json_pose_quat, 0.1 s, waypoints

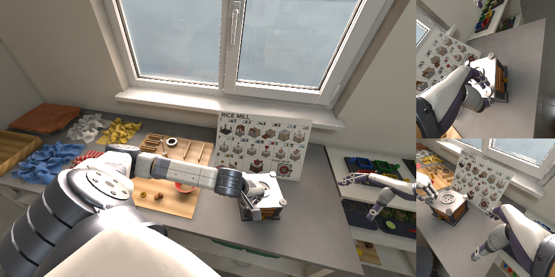R 632 -101 223, -34 26 -90, 61 79 0, 96, tips 15 -12 123, 21 106 124, 4 106 125, -13 107 122, -28 104 102. L 442 153 131, 0 0 -100, -96 29 0, 30, tips 15 -25 124, 23 -69 125, 7 -69 125, -10 -40 66, -21 -39 60. Base. Camera 110 56 753, 53 49 -69, 68 -74 0
{"right": {"position": [0.632, -0.101, 0.223], "rotation": [0.211, -0.315, -0.923, -0.071], "gripper": 0.096, "thumb": [0.015, -0.012, 0.123], "index": [0.021, 0.106, 0.124], "middle": [0.004, 0.106, 0.125], "ring": [-0.013, 0.107, 0.122], "little": [-0.028, 0.104, 0.102]}, "left": {"position": [0.442, 0.153, 0.131], "rotation": [0.003, 0.598, -0.802, 0.000], "gripper": 0.030, "thumb": [0.015, -0.025, 0.124], "index": [0.023, -0.069, 0.125], "middle": [0.007, -0.069, 0.125], "ring": [-0.010, -0.040, 0.066], "little": [-0.021, -0.039, 0.060]}, "base": [0.000, 0.000, 0.000]}

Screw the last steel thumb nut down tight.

{"right": {"position": [0.632, -0.102, 0.223], "rotation": [0.209, -0.317, -0.922, -0.072]}, "left": {"position": [0.442, 0.152, 0.131], "rotation": [-0.002, 0.785, -0.620, 0.000], "gripper": 0.029, "index": [0.024, -0.069, 0.125], "ring": [-0.010, -0.041, 0.066], "little": [-0.021, -0.039, 0.059]}}
